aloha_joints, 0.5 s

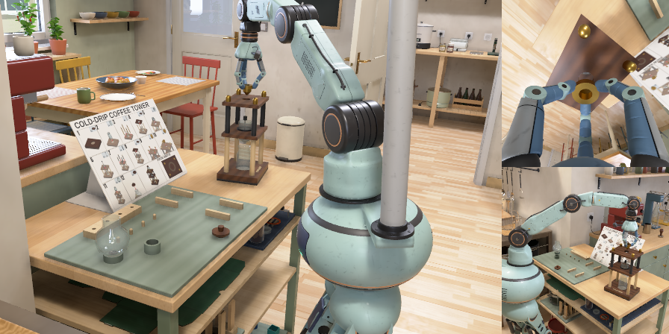R joints 67 47 44 5 87 -58, 263 -593 341, 0 1 -100, 99 -16 0, 33, tips 0 -24 146, 21 13 146, -21 12 146. Torso joints 309. Base. Camera 217 1182 657, 1 -94 -33, -100 -3 4
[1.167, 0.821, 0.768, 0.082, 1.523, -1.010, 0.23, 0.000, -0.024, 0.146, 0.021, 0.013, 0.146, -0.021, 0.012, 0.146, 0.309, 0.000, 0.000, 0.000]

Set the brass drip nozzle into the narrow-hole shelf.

[1.166, 0.816, 0.784, 0.081, 1.508, -1.010, 0.13, 0.000, 0.001, 0.132, -0.011, -0.005, 0.124, 0.012, -0.008, 0.122, 0.309, 0.000, 0.000, 0.000]
